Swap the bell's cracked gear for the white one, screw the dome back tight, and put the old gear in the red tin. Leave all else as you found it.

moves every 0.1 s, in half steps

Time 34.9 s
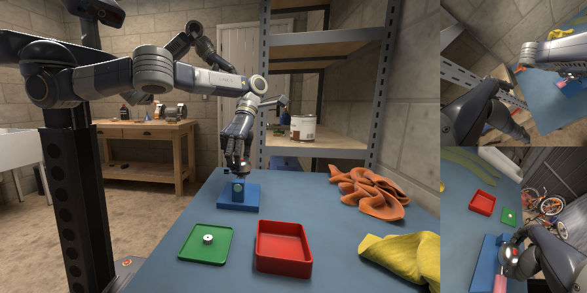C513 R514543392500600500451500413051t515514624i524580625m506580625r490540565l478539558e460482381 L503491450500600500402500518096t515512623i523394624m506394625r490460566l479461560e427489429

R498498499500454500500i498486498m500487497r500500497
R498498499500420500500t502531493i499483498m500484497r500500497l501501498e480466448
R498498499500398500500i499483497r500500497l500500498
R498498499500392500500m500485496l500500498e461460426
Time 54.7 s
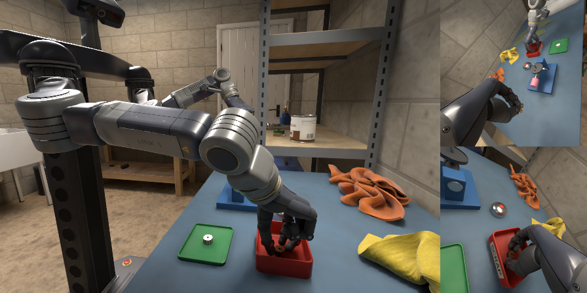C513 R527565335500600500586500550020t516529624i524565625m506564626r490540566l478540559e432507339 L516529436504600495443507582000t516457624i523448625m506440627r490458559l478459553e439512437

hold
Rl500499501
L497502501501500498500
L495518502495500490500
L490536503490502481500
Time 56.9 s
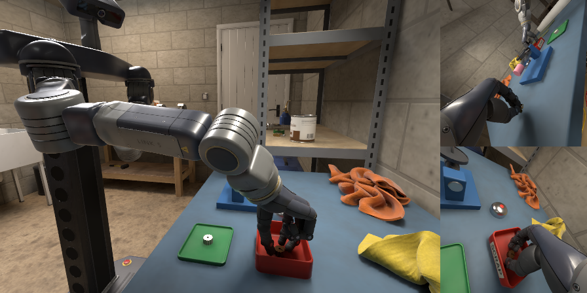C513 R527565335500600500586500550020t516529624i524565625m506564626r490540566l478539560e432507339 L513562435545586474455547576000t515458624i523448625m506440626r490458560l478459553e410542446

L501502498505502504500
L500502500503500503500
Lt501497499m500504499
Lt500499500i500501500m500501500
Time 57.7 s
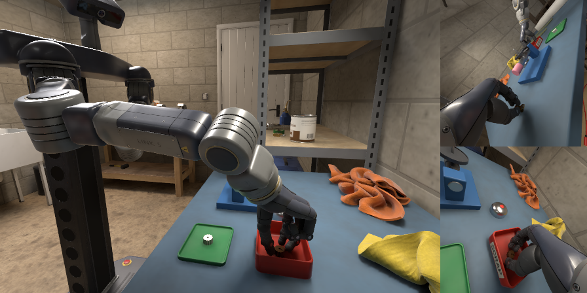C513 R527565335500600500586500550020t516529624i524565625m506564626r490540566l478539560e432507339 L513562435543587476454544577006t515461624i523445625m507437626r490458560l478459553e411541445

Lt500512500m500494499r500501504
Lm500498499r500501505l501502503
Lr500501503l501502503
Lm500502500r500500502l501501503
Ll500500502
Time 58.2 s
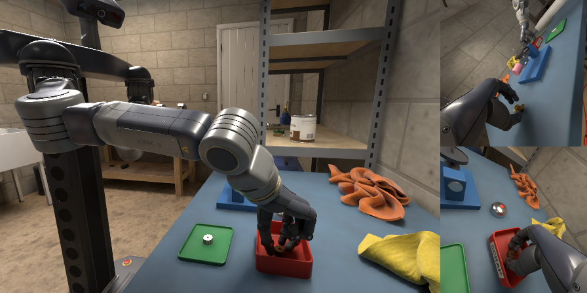C513 R527565335500600500586500550020t516529624i524565625m506564626r490540566l478539560e432507339 L513562435543587476454544577023t515472624i523434625m507433625r490460565l479461558e411541445

Lr500500501l500500502
hold
hold
R499476504 L500484500505504504500
R497454503t499496500i500503500m500503500e498472493 L502472501507508509500
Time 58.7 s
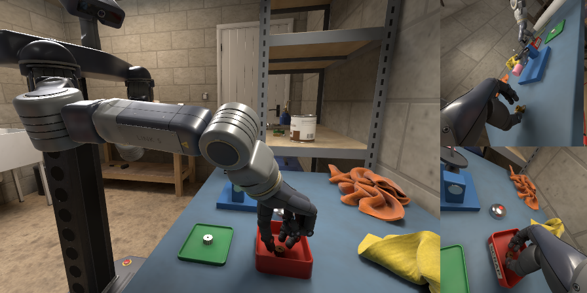C513 R527561335500600500586500551020t516529624i524565625m506565626r490540566l478539560e432506339 L514560435541588477455541579023t515472624i523434625m507434625r490460566l479461560e413541445

R488432504500506500500 L504476499511514517500
R475426506500514500500 L507486498513518522500
R456448510498524499500t500499500 L506490500514516520500
R440478514500536500500e419480454 L504492501511514517500
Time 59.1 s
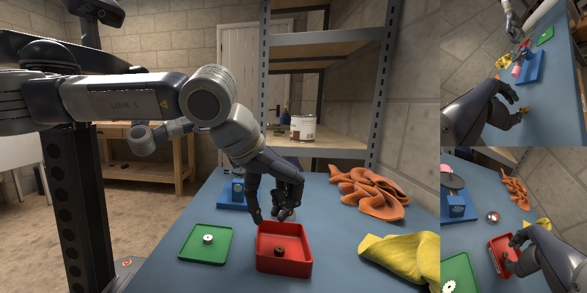C513 R520550336500600499593500538027t515526624i524567625m506567626r490540566l478539560e422499332 L515558434525595482460527588023t515472624i523434625m507434625r490460566l479461560e424536444

R429492519500542500500e415472459 L503492499509512516500
R417496523500548500500e410464465 L504494499511514517500e547472500
R405498527502554501500e408460473 L506494500514518520500
R411508528503552499500e423484483 L506494500514516520500e531480503
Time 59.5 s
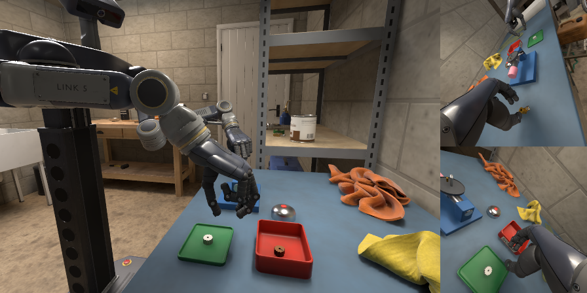C513 R502549340500600499600500501027t515526624i524567625m506567626r490540566l478539560e401491324 L515557434509599490467513594023t515472624i523434625m507434625r490460566l479461560e435530444

R428524523503544499500e446506491 L504496499513514517500e521490506
R454534515502530501500 L504496499509510512500
R478538507
R494528506 L499500502499502502500
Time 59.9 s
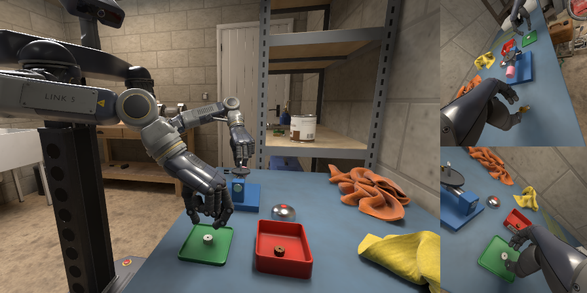C513 R493557343500600500599500483027t515526624i524567625m506567626r490540566l478539560e393494323 L516556434502600495472505596023t515472624i523434625m507434625r490460566l479461560e441527445

R497512503
hold
R497498501500502500500
L499498502
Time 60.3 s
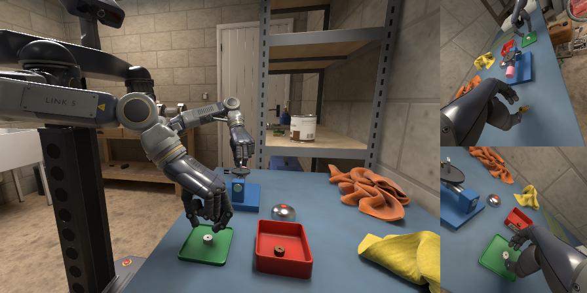C513 R493558343500600500598500483027t515526624i524567625m506567626r490540566l478539560e393495323 L516556434502600495473506596023t515472624i523434625m507434625r490460566l479461560e441527445

hold
hold
R499498504
R499500504
R501510503
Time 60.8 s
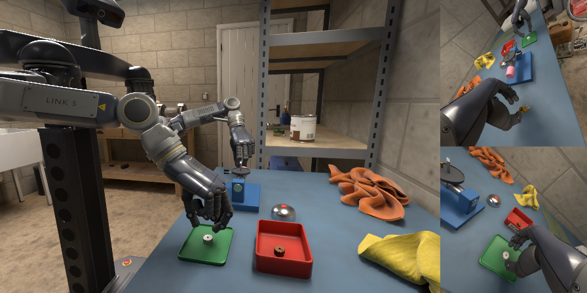C513 R493558343500600500598500483027t515526624i524567625m506567626r490540566l478539560e393495323 L516556434502600495473506596023t515472624i523434625m507434625r490460566l479461560e441527445

R501522503
R499528502
R499526502t500505500i500495500m500494500
R499516502
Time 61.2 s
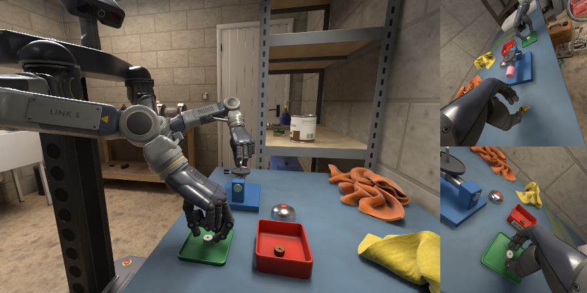C513 R494564343500600500598500483025t515526624i524567626m506566626r490540566l478539560e394499323 L516556434502600495473506596023t515472624i523434625m507434625r490460566l479461560e441527445

R497506503i500494500m500494500
Rt500504500i499494500m500494500
Ri500494500m500494500
R499498502t500501500i500494499m500497499
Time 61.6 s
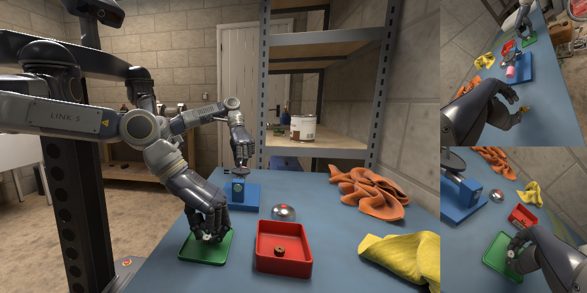C513 R494565343500600500598500483013t515531625i524559626m506559626r490540566l478539560e394499323 L516556434502600494473506596023t515472624i523434625m507434625r490460566l479461560e441527445

Rt500499500i500494500m500500499
Rt500504499i499498500m500497499
Rt501510498i499498499m500495499r500501498l501501498
Rr500500497
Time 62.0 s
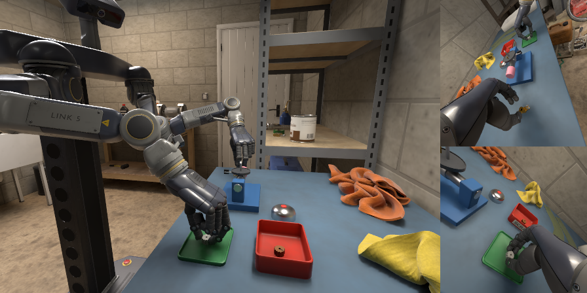C513 R494565343500600500598500483012t515530625i524556626m506558626r490540566l479539559e394499323 L516556434502600495473506596023t515472624i523434625m507434625r490460566l479461560e441527445

Rm500496498r500500497l501500497
Ri499496498m500495497r500500497l500500497
Rr500500497
R499500502m500495498r500500497l500500498e504494499
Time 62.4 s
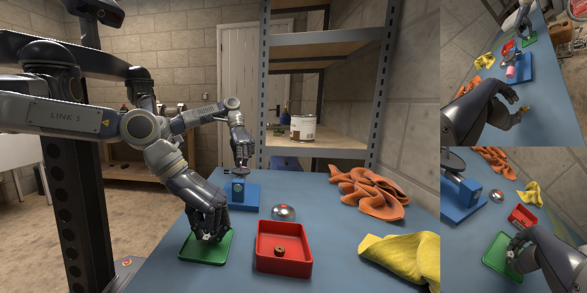C513 R494565343500600500598500483011t515531625i524557625m506558625r490540562l479539556e394499323 L516556434502600495473506596023t515472624i523434625m507434625r490460566l479461560e441527445

Rt500509497i499497499r500500497l501501498
R499500502
Rr500501498l500501498
hold
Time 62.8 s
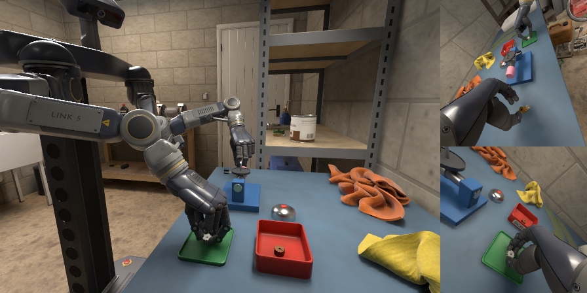C513 R494565343500600500598500483011t515531624i524557625m506558626r490540559l479540553e394499323 L516556434502600495473506596023t515472624i523434625m507434625r490460566l479461560e441527445

hold
R499486504r499501499l500501499
R499466504
R499436504
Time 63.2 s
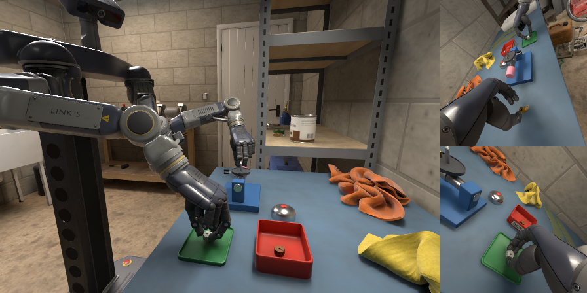C513 R494562343500600500598500483011t515532624i524557625m506558626r490541558l478541552e394497323 L516556434502600495473506596023t515472624i523434625m507434625r490460566l479461560e441527445

R500410506r500501499l500500499e499450497 Le502498501
R505400521e513442500 Le500498500
R515404546r500501499e530448505
R527424573t500509498r500501499e552456510
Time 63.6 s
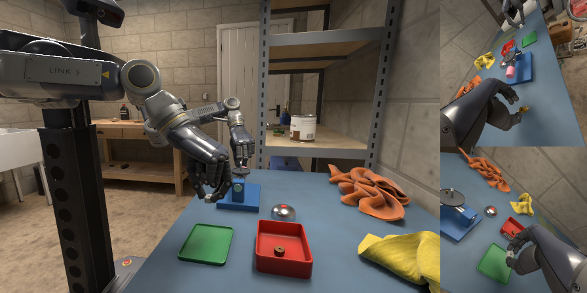C513 R496542348500600500598500483011t515532624i524557625m506558626r490542557l478541551e396486323 L516556434502600495473506596023t515472624i523434625m507434625r490460566l479461560e441527445

R534450593m500494498e570464517
R538472605e583476524
R539482610t500510497i499496499m500494497e587482529
R539488610t501507498i499496499e592484540
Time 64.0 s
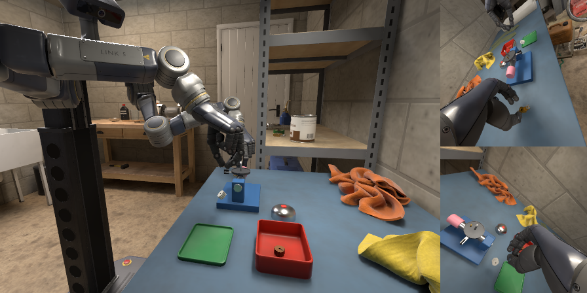C513 R504534369500600500598500483000t515539622i523554624m506552624r490543556l478541551e413479328 L516556434502600495473506596023t515472624i523434625m507434625r490460566l479461560e441527445

R540488608t501505499i500496499m500498499e590488545
R528490582t499497502i501499501m500499502r500497510l501498508e567492539
R512494538t499497502i501499501
R500498506t499499502i500498501
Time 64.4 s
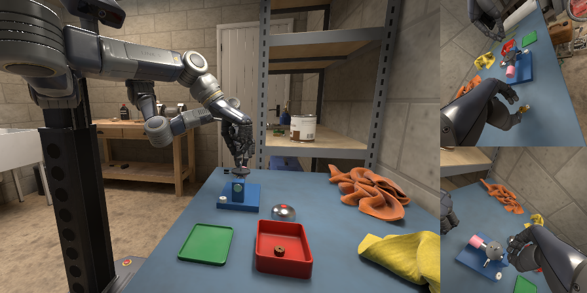C513 R511532386500600499598500482000t515539623i524552625m506551625r490540564l479539557e427477335 L516556434502600494473506596023t515472624i523434625m507434625r490460566l479461560e441527445

Rt500502501
Rt500504500l500500501
Rt500501500
Rt500504498i500497499m500497499r500500499
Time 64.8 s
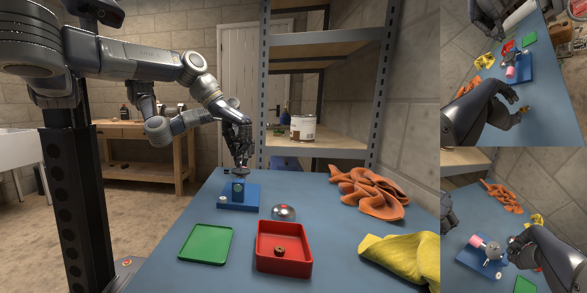C513 R510532385500600500598500482000t515540624i523551626m506551625r490540566l479539560e427477335 L516556434502600495473506596023t515472624i523434625m507434625r490460566l479461560e441527445

R496500501500510500500t500501499i500500499m500501500
R492500497500524500500t500493500i501511501m500509500r500501500
R488502493500540500500t500487500i501512500m500516500r500500501
R484506490500554500500t500486500i500515500m500515500e526486522
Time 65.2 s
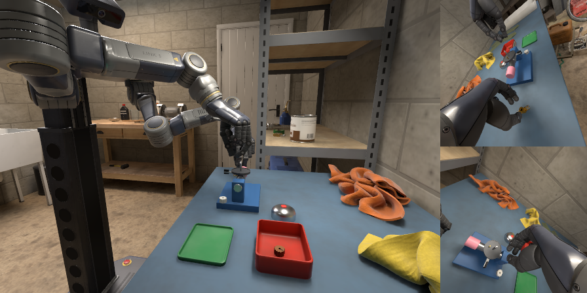C513 R509533384500600500594500466009t515535624i524558626m506559625r490540566l479539560e429476337 L516556434502600495473506596023t515472624i523434625m507434625r490460566l479461560e441527445

R483508489500566500500t500491500e534486529
R481508487500574500500e542492536
R479510486500576500500e543498539
R479512486500576500500
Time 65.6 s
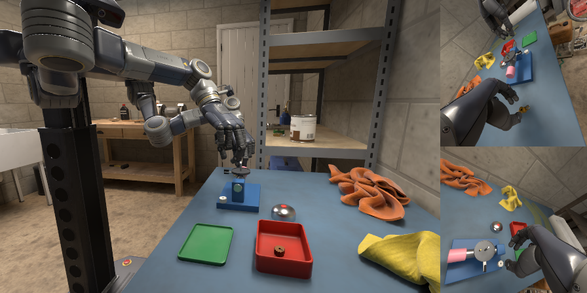C513 R505535381500600500563500423027t515526624i524568625m506568625r490540566l479539560e436474343 L516556434502600494473506596023t515472624i523434625m507434625r490460566l479461560e441527445

R483514489500566500500
R486514493499552502500
R488520493499542502500e522514521
R489528494500536500500e518506519
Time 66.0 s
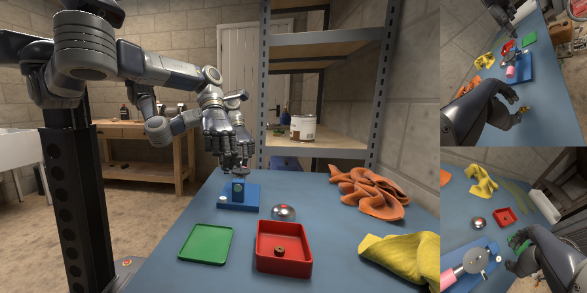C513 R502539379500600500525500403027t515526624i524568625m506568625r490540566l479539560e443477348 L516556434502600495473506596023t515472624i523434625m507434625r490460566l479461560e441527445

R491542497498524499500e517504519
R496556501500512500500e514514514
R497556501
R498546499500500500500
